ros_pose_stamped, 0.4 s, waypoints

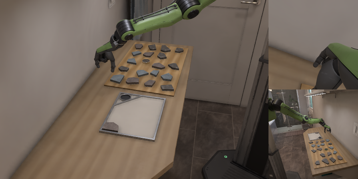R 500 -633 114, 0 0 -100, 19 -98 0, 43, tips 15 7 124, 15 86 125, 6 44 74, -10 40 66. Base. Camera 1304 247 732, -64 -56 -53, -66 75 1
pose: {position: {x: 0.5001, y: -0.6328, z: 0.1138}, orientation: {x: -0.995, y: -0.098, z: -0.002, w: 0.001}}
gripper: {position: 0.0432}
thumb: {thumb_x: 0.0154, thumb_y: 0.0067, thumb_z: 0.1244}
index: {index_x: 0.0149, index_y: 0.0862, index_z: 0.1255}
middle: {middle_x: 0.0063, middle_y: 0.0437, middle_z: 0.0741}
ring: {ring_x: -0.0103, ring_y: 0.0402, ring_z: 0.0655}
base: {forward: 0.0000, left: 0.0000, turn_left: 0.000}

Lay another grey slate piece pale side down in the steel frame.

pose: {position: {x: 0.5000, y: -0.6328, z: 0.1139}, orientation: {x: -0.995, y: -0.098, z: -0.001, w: 0.000}}
gripper: {position: 0.0433}
thumb: {thumb_x: 0.0154, thumb_y: 0.0073, thumb_z: 0.1244}
index: {index_x: 0.0150, index_y: 0.0859, index_z: 0.1254}
middle: {middle_x: 0.0063, middle_y: 0.0437, middle_z: 0.0742}
ring: {ring_x: -0.0103, ring_y: 0.0402, ring_z: 0.0656}
base: {forward: 0.0000, left: 0.0000, turn_left: -0.235}
